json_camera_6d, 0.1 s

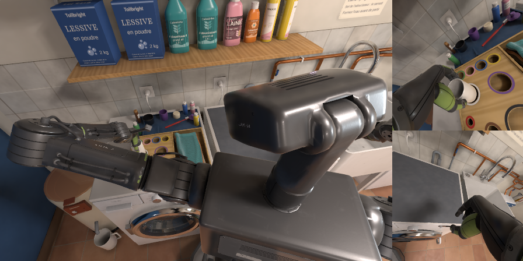R 552 46 722, -12 66 74, 25 -71 66, 13, tips 15 27 125, 15 67 126, 6 44 74, -9 40 66, -21 39 60. L -289 72 895, 5 70 71, 30 67 -68, 48, tips 15 -15 124, 24 -78 125, 6 -79 125, -10 -43 56, -22 -42 51. Base. Camera 788, -5 -70 -72
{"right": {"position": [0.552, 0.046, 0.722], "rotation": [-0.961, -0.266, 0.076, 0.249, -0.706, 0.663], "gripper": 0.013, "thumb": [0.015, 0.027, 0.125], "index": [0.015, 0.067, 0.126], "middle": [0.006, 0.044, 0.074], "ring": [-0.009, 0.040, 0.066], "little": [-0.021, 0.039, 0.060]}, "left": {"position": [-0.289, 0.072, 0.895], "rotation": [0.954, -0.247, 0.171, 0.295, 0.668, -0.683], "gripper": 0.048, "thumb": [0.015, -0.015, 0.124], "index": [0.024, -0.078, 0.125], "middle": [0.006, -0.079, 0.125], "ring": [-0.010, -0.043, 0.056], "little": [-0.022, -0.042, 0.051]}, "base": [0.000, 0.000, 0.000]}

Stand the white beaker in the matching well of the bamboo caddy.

{"right": {"position": [0.552, 0.046, 0.723], "rotation": [-0.961, -0.267, 0.076, 0.249, -0.706, 0.663], "gripper": 0.012, "thumb": [0.015, 0.027, 0.125], "index": [0.015, 0.066, 0.126], "middle": [0.006, 0.043, 0.073], "ring": [-0.009, 0.040, 0.066], "little": [-0.021, 0.039, 0.059]}, "left": {"position": [-0.287, 0.074, 0.899], "rotation": [0.954, -0.247, 0.171, 0.295, 0.668, -0.683], "gripper": 0.033, "thumb": [0.016, -0.036, 0.120], "index": [0.022, -0.067, 0.124], "middle": [0.006, -0.066, 0.122], "ring": [-0.011, -0.044, 0.055], "little": [-0.022, -0.042, 0.051]}, "base": [0.000, 0.000, 0.000]}
